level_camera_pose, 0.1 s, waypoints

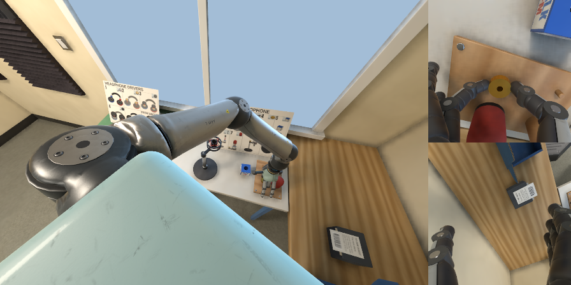R 637 346 -126, 0 100 0, -79 0 62, 126, tips 0 -75 145, 23 74 147, 0 74 147, -23 74 147. L 281 788 290, -1 100 0, 3 0 100, 27, tips 0 24 145, 23 -86 141, 0 -21 146, -23 -86 141. Base. Head 38 55. Camera 819, 0 82 57, 100 0 0
R659586219500600500421500562126t500500500i500500500m500500500r500500500 L570697322499600500503500600027t500500500i500500500m500500500r500500500 B500500500 E500500

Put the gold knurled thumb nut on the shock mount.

L570697322499600500503500600011t500494499i500505503m500510497r500505503 B500499499 E499500
